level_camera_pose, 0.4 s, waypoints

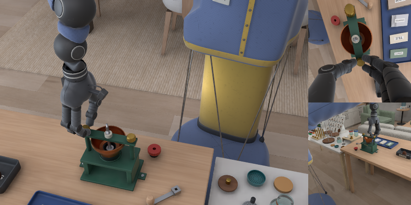R -197 740 730, 0 100 0, -48 0 -88, 12, tips 0 -19 176, 15 15 177, -15 18 178. Camera 925, 0 67 74, 100 0 0
R451685433500600500452500412012t500500500i500500500m500500500

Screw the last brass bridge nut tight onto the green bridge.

R451685433501600500453501412016t500498500i500502500m500502500
